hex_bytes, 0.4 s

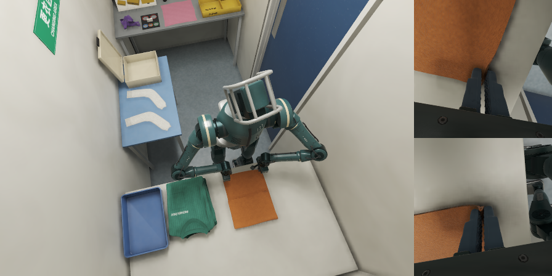R 82 1490 331, 2 99 -10, -21 10 97, 5. L 339 1488 388, 1 100 -8, -22 8 97, 7. Base. Camera 1505, -3 92 40, 100 3 0

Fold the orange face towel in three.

80079772C7EE800800EFF8057AD70F7F67FF805F0F800800800
